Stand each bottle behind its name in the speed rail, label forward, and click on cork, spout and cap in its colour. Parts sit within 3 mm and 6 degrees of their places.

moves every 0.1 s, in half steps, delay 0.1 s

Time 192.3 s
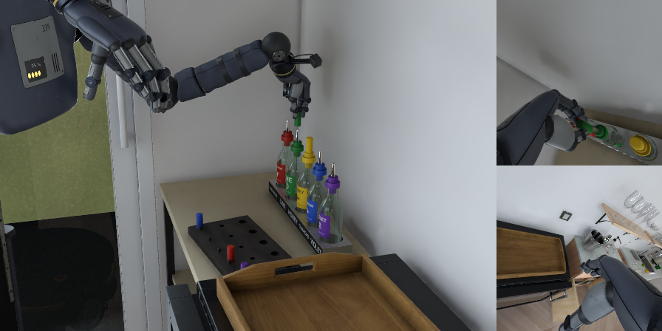C522 R458563479500600500593500464096t515488623i521606624m504606625r487607622l472604602e360498461 L533634692499600500449500414007t514465623i524443625m505442625r490458556l478458551e444614672

hold
Lt504482493i497510496
L499502498
L499508496501500497500
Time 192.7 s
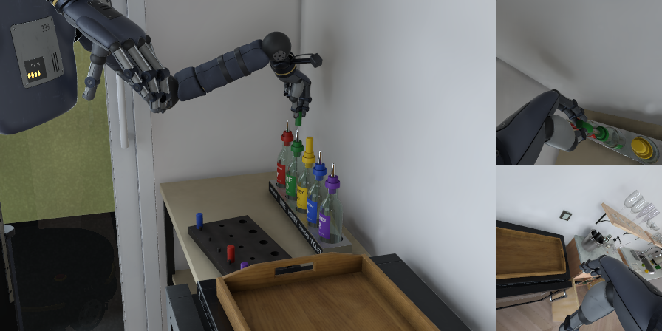C522 R457563479500600500593500464096t515488623i521606624m504606625r487607622l472604602e360498461 L533634692499600501449500414007t514465623i524443625m505442625r490458556l478458551e445614672

L498516494
L497516497
L497514499
L500514500
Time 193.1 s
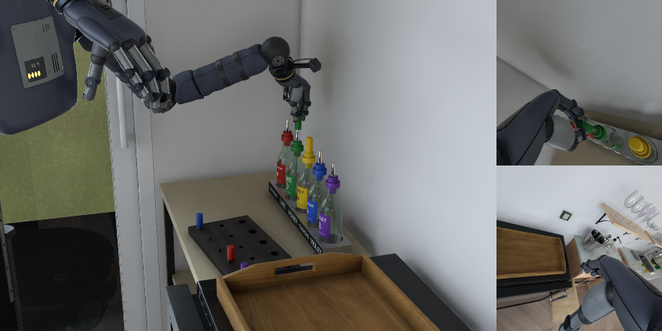C522 R458563479500600500593500464096t515488623i521606624m504606625r487607622l472604602e360498461 L533637692501600501449501414007t515465623i523443625m505442625r490458556l478458551e443615672

L500512500
L500506500
hold
hold
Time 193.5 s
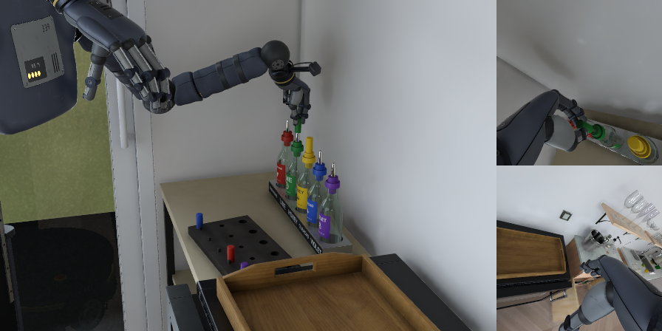C522 R458563479500600500593500464096t515488623i521606624m504606625r487607622l472604602e360498461 L533639692500600501449501414007t515465623i523443625m505442625r490458556l478458551e443616671

L500510500
L500522500
L500526500
L500522500
L500518500
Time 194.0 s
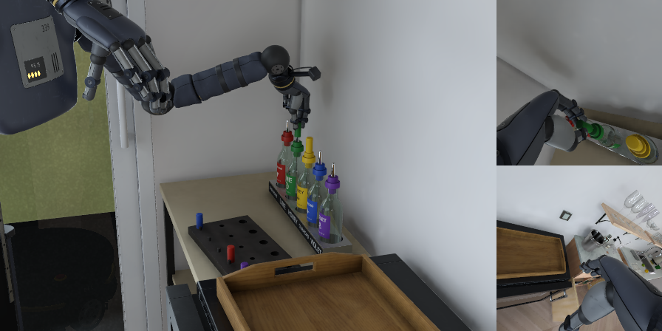C522 R457563479500600500593500464096t515488623i521606624m504606625r487607622l472604602e360498461 L533642692500600501449501414007t515465623i523443625m505442625r490458556l478458551e442617670

L499516498t503483494
L499510498
L500506500
hold
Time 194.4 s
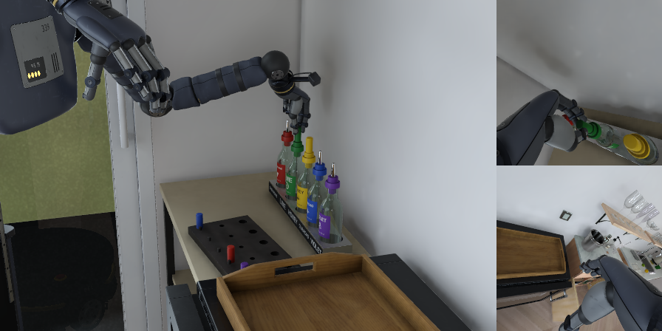C522 R457563479500600500593500464096t515488623i521606624m504606625r487607622l472604602e360498461 L533645692501600501449501414007t515465623i523443625m505442625r490458556l478458551e441617670

hold
L500504500t503479492i498512496m500510496
Lt502483494i498510497m500508497
L500502500t501494498i499503499m500503499
L500500500496500501500t500501500i500499500m500499500
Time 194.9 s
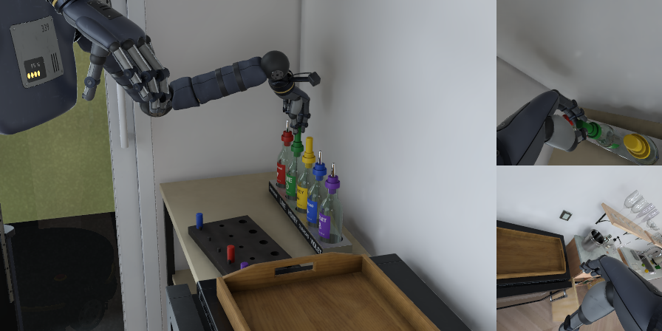C522 R457563479500600500593500464096t515488623i521606624m504606625r487607622l472604602e360498461 L533645692501600501449502414007t514465624i524443625m506442625r490458556l478458551e441617670

Lt500502500i500498500m500498500
L500498500t500503500i500497500m500497500
L500484500t501504500i500496500m500496500
L501472502t501507500i500491500m500491500r500500503l500501501
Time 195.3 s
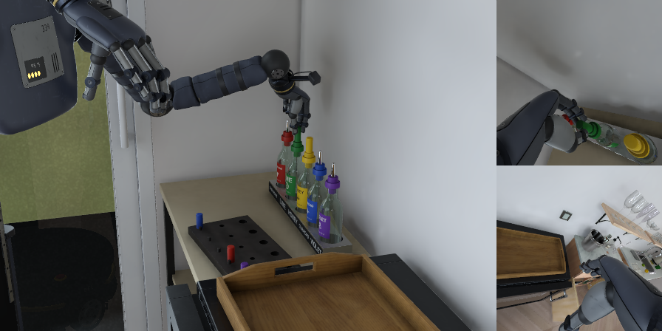C522 R458563479500600500593500464096t515488623i521606624m504606625r487607622l472604602e360498461 L533645692500600500449500414012t514468624i524441625m505440625r490458556l478458551e441617670

L506470511m501491500r500501504l501502505
L511478520m501492500r500502507l500501504
L512490525m501498500r500501504l500501503
L512500523m500501500r500499503l500500502
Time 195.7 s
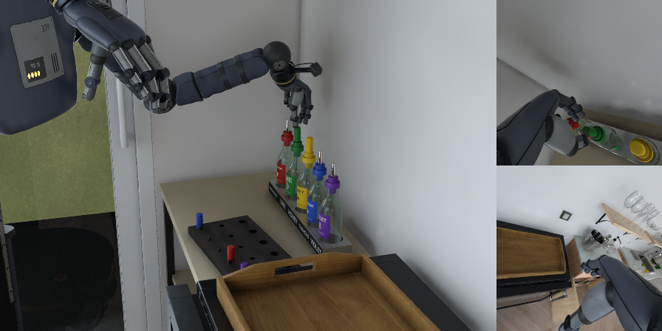C522 R457563479500600500593500464096t515488623i521606624m504606625r487607622l472604602e360498461 L534639694500600500449500414028t515474624i524432625m506430625r490459560l478460555e444615671

L507504515r500500502
L502506506t500500501r500500502l501500502
L500508500
L497510499r500500502l500500502
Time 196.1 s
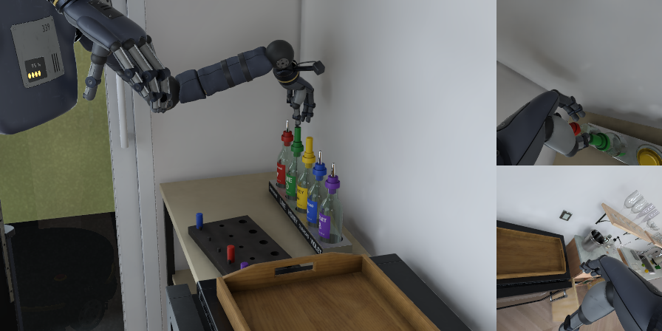C522 R458563479500600500593500464096t515488623i521606624m504606625r487607622l472604602e360498461 L536640697500600500449500414028t515475624i524432625m506431625r490459564l478460557e445614672

L496520499
L494532500503500501500t500501500r500501501l500500501
L494542500
L494550502l501501501
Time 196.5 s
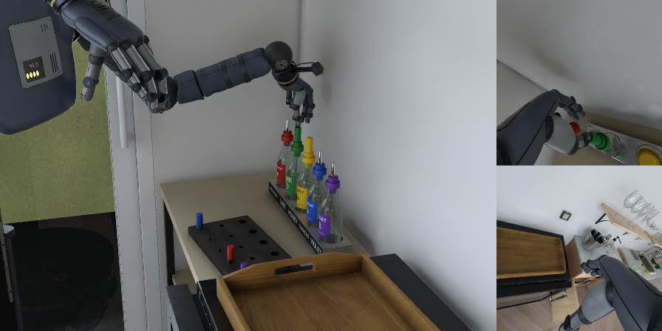C522 R457563478500600500593500464096t515488623i521606624m504606625r487607622l472604602e360498461 L535640697502600500449501414026t516473624i524432625m506431625r490459566l478460559e444614672

L497550503502500506500t498505501
Lt497507502
Lt496509503
Lt496510503
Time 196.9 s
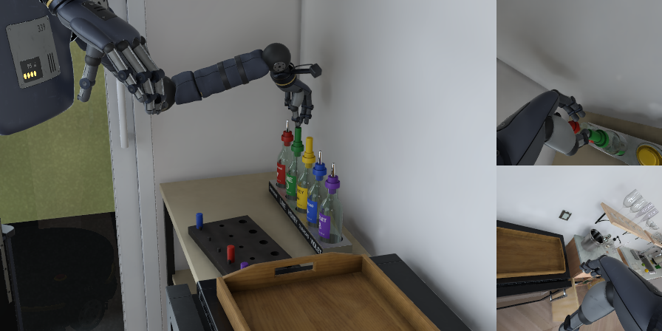C522 R456563478500600500593500464096t515488623i521606624m504606625r487607622l472604602e360498461 L534641696502600501449501414023t517469622i524432625m506431625r490460566l479461560e444615671

L501544504t495511503
L503530503501500504500t495512503e494502502
L505516503499500504500t495513503e499498504
L505504503t495513503
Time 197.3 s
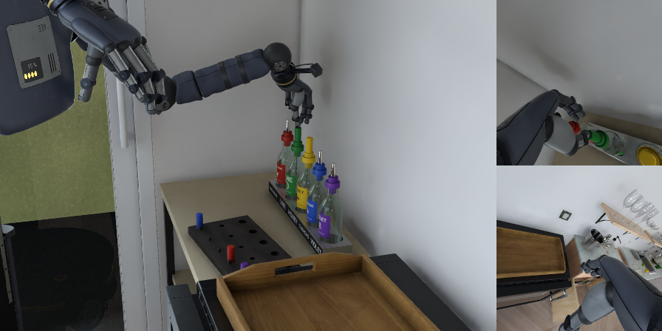C522 R456563478500600500593500464096t515488623i521606624m504606625r487607622l472604602e360498461 L535641697501600500449501414024t516470623i524432625m506431625r490460566l479461560e444615672

L502494499501500502500t497512502i500499500
L499482498
L499464498t501501500
L499440498t503494499
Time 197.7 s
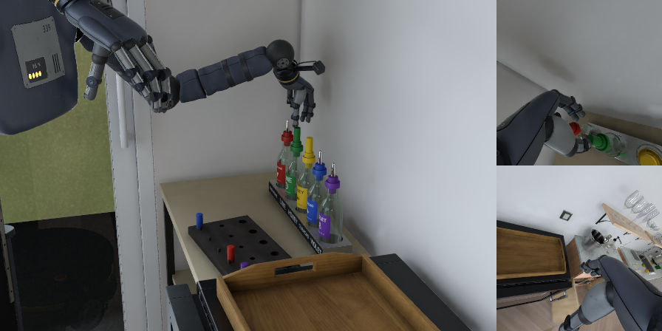C522 R458563479500600500593500465096t515488623i521606624m504606625r487607622l472604602e360499461 L536639697500600499449499414038t512484626i524431625m506431625r490460566l479461560e445614673

L499424498t503492499
L501412502t502493499
L501408502
L500408500
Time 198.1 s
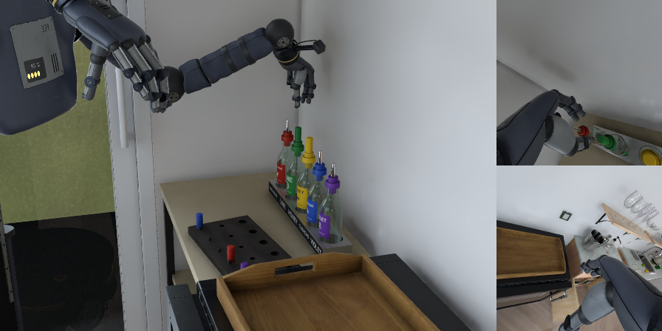C522 R457563479500600500593500464096t515488623i521606624m504606625r487607622l472604602e360498461 L536624697500600500449500414031t514477625i524431625m506431625r490460566l479461560e449609675

L499416498e526460517
L498434501
L498454501
L500478500
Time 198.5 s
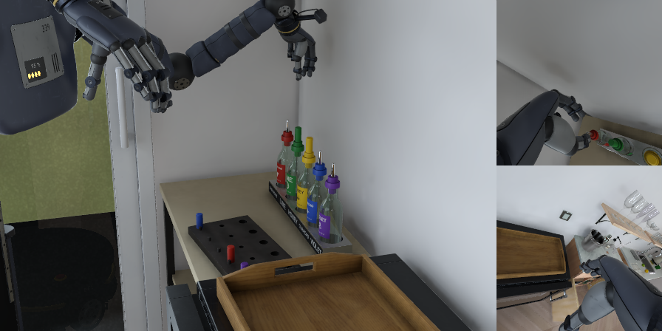C522 R458563479500600500593500464096t515488623i521606624m504606625r487607622l472604602e360498461 L535607697500600500449500414030t515476625i524431625m506431625r490460566l479461560e454601678

hold
hold
hold
hold
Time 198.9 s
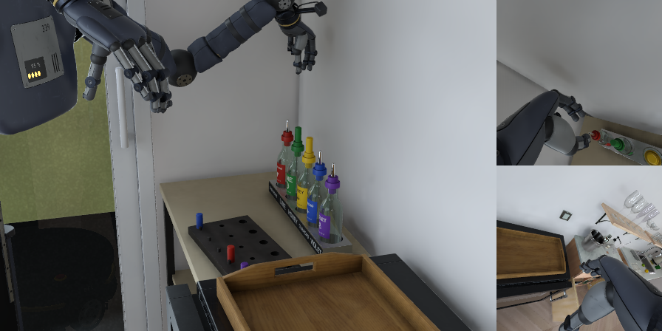C522 R458563479500600500593500464096t515488623i521606624m504606625r487607622l472604602e360498461 L536604697500600500449500414030t515476625i524431625m506431625r490460566l479461560e455600678

L499506496500502500500
L498520488499510503500
L498538473498522507500
L493558460497532511500
L488576449498542513500
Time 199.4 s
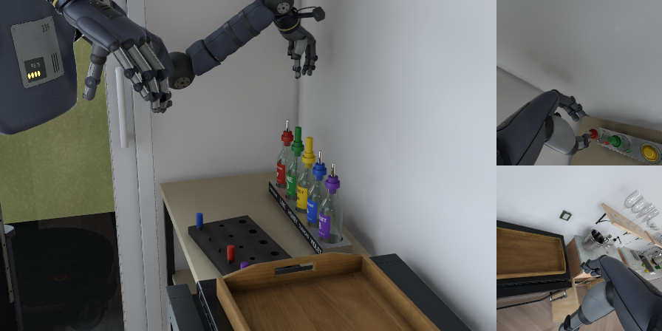C522 R457563479500600500593500464096t515488623i521606624m504606625r487607622l472604602e360498461 L535608694498600499442498419030t515476625i524431625m506431625r490460566l479461560e454602678

L478592440496552514500e455550483
L468604433494558515500e443558479
L453612427494564513500e429558481
L435614424491566511500e413556484
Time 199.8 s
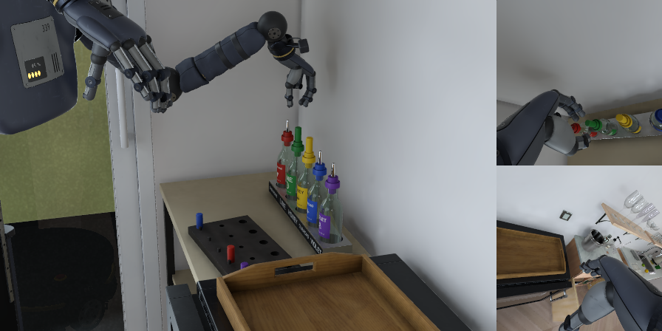C522 R458563479500600500593500464096t515488623i521606624m504606625r487607622l472604602e360498461 L530627682487599500418489444030t515476625i524431625m506431625r490460566l479461560e445612674

L421610425490566508500e401550482
L409604428489566504500e391544481
L399594434488562502500e383534481
L391580443489556497500e379522483
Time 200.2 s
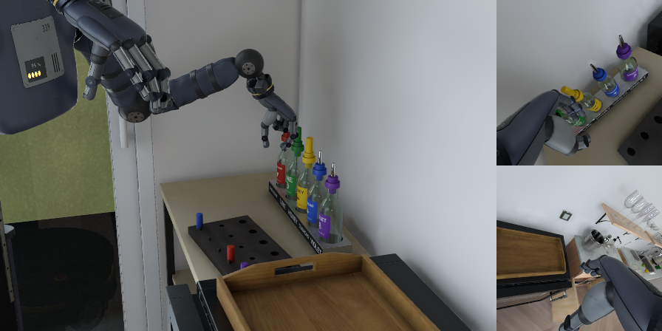C522 R458563479500600500593500464096t515488623i521606624m504606625r487607622l472604602e360498461 L514650666482598501402482491030t515476625i524431625m506431625r490460566l479461560e424623671

L390562452489550493500e376510481
L393548461491544490500e378500481
L400536470492538488500e387490482
L408524477494530487500e396482483
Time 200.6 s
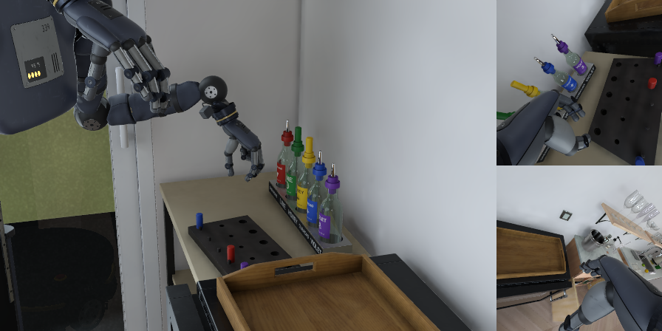C522 R458563479500600500593500464096t515488623i521606624m504606625r487607622l472604602e360498461 L491664656486599501405487529030t515476625i524431625m506431625r490460566l479461560e398625667

L420512486496524489500e408476483
L432504493499518490500e422474485
L444502495499514490500e437476487
L458500499499510492500
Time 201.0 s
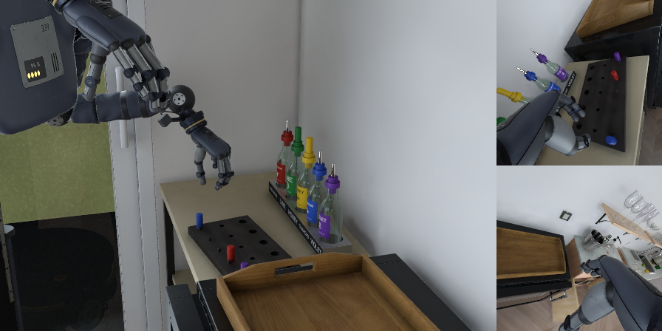C522 R457563479500600500593500465096t515488623i521606624m504606625r487607622l472604602e360498461 L474667652496600500411496546030t515476625i524431625m506431625r490460566l479461560e378621663

L473498500501506496500
L487498500501504497500
hold
hold
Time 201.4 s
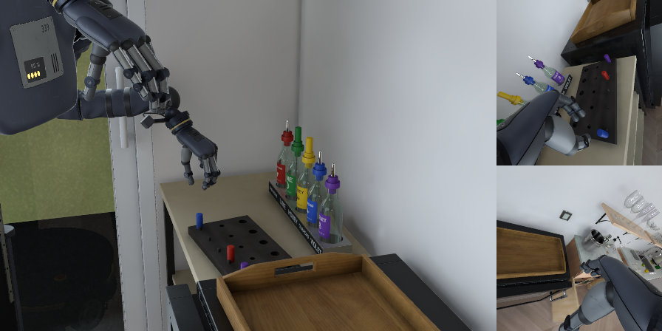C522 R457563479500600500593500464096t515488623i521606624m504606625r487607622l472604602e360498461 L468667652500600500414500551030t515476625i524431625m506431625r490460566l479461560e370617662

hold
hold
L500516500e501496508
L500532500e501494510
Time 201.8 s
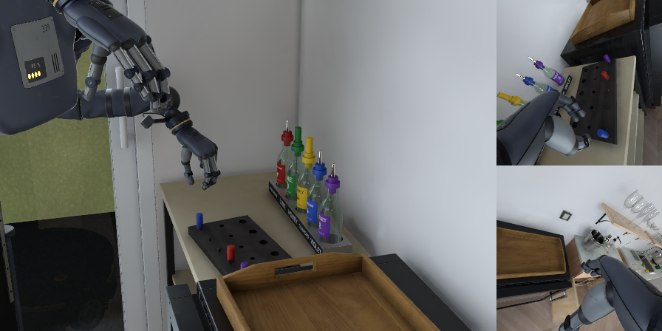C522 R458563479500600500593500464096t515488623i521606624m504606625r487607622l472604602e360498461 L468667652500600500414500551030t515476625i524431625m506431625r490460566l479461560e370617662

L500550500498498501500e503496510
L498560501
L498556501
L500540500
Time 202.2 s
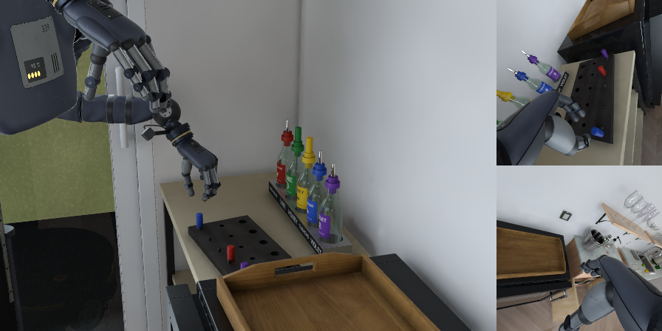C522 R457563479500600500593500464096t515488623i521606624m504606625r487607622l472604602e360499461 L468677652500600499414500551030t515476625i524431625m506431625r490460566l479461560e371617664

L500520500
hold
L500502500
hold
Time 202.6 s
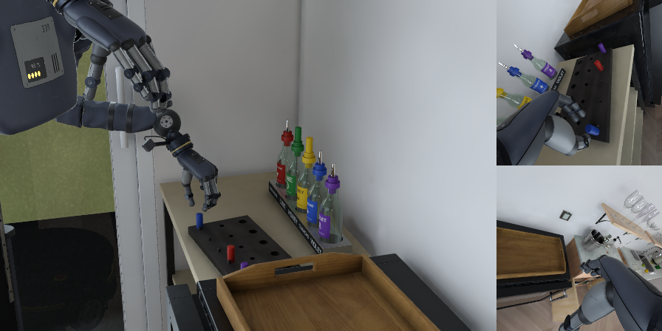C522 R458563479500600500593500464096t515488623i521606624m504606625r487607622l472604602e360498461 L468682652500600499414500551030t515476625i524431625m506431625r490460566l479461560e371618663

hold
L500508500503500501500
L500516500
L500526500
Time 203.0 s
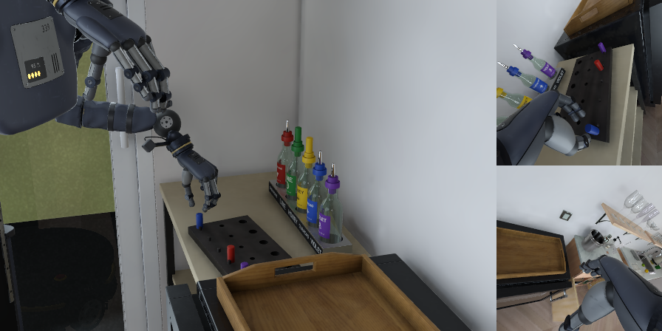C522 R457563479500600500593500464096t515488623i521606624m504606625r487607622l472604602e360498461 L468683652500600500414500551030t515476625i524431625m506431625r490460566l479461560e372618663

L500532500t500495500i500504500m500503501
L500530500i500505500m500504501
L500522500500502500500t500495500i500505500m500505500
Lt500495500i500505500m500506500
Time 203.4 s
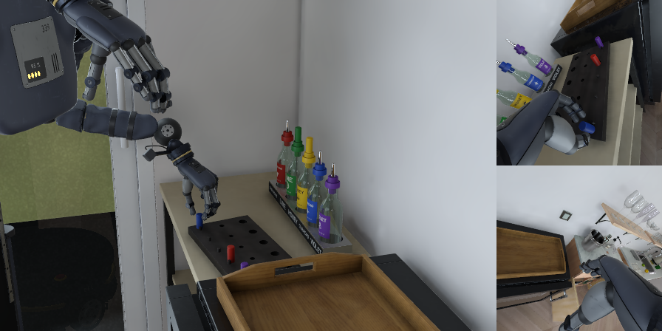C522 R457563479500600500593500464096t515488623i521606624m504606625r487607622l472604602e360498461 L468689652499600501414499551024t515473625i524434625m506433626r490460566l479461560e373619662

Lt500495500i500505500m500506500
L500500500t500495500i500505500m500505500
Lt500495500i500505500m500506500
Lt500499500i500505500m500503500
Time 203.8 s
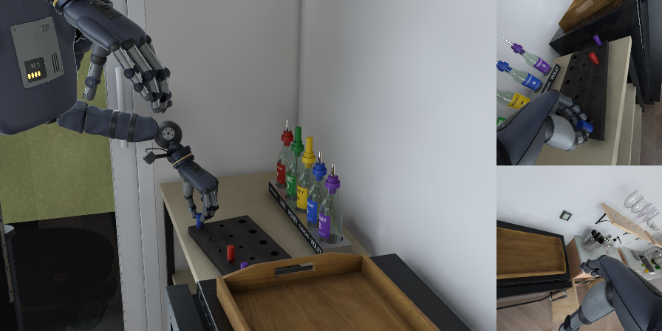C522 R457563479500600500593500464096t515488623i521606624m504606625r487607622l472604602e360498461 L468690652499600500414499551013t515467625i524440625m506440626r490460566l479461560e373620662

Lt500495499i500502500m500502499
Lt501487496i499504498m500505497r500500498l500499498
Lt503478492i498507496m499508495r500500497l501500497
Lt503477491i498510496m499510495
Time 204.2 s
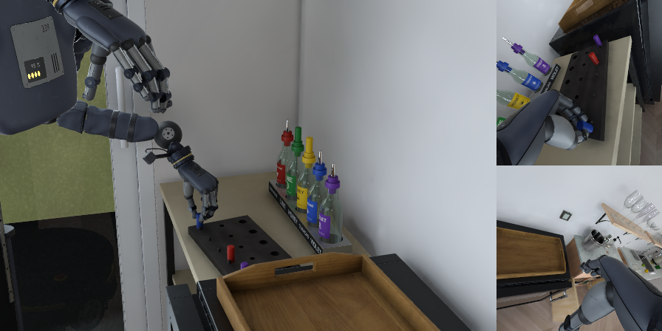C522 R457563479500600500593500464096t515488623i521606624m504606625r487607622l472604602e360498461 L468690652499600501414499551010t515466625i524442626m506442626r490460566l479461559e373620662

Li498511496m499511495r500500497l501500497
Lr500500497
Ll500500498
L500498500r500500497l500500498
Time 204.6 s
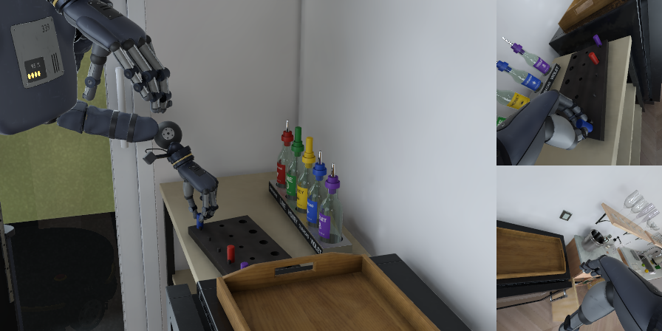C522 R457563479500600500593500464096t515488623i521606624m504606625r487607622l472604602e360498461 L468690652499600501414499551007t515464624i524441625m505442625r490460562l479461556e373620662

L503482501500498500500
L506462500500496500500r500499497l500499498
L525442498500488500500
L546430498500482500500e522518489
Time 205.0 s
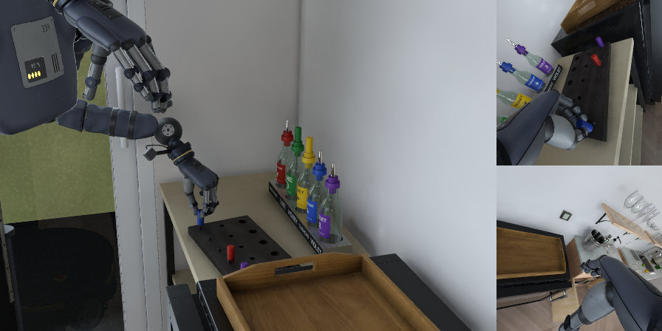C522 R458563479500600500593500464096t515488623i521606624m504606625r487607622l472604602e360498461 L468687652499600500413499550007t515464624i524442625m505442625r490460559l479460553e373619662

L567426499500480500500i497512496r500499498l500499498e544530486
L579428497500478500500
L587432497500476500500
L590436498500476500500r499498499l500499499
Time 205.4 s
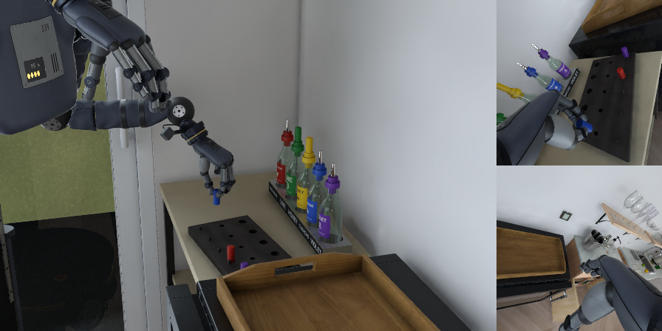C522 R457563479500600500593500464096t515488623i521606624m504606625r487607622l472604602e360498461 L481671652500600500407499537007t515464624i524442626m505442625r490459557l478459551e381624660

L590438498502478499500
L590440498502478499500
L589440496500478500500
L592440498499476498500
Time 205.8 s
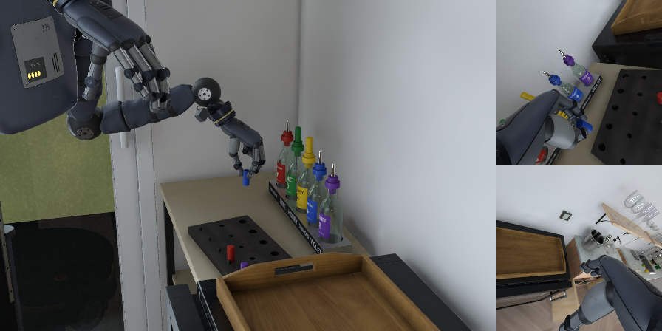C522 R457563479500600500593500464096t515488623i521606624m504606625r487607622l472604602e360498461 L500658651499600501402499521007t515464624i524442626m505442625r490457556l478458550e401630659

L592442498500476500500
L592442498500478500500
L592442498502478499500
L592444498502478499500t502480492i498512495e606480476
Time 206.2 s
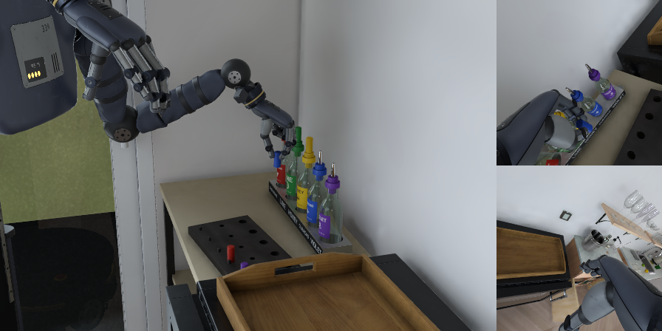C522 R458563479500600500593500464096t515488623i521606624m504606625r487607622l472604602e360498461 L520646650499600500400499504007t515464624i524442626m505442625r490457556l478458550e424630658

L589450496499478498500
L583458496499480498500
L565476498502486499500
L542494499502492499500
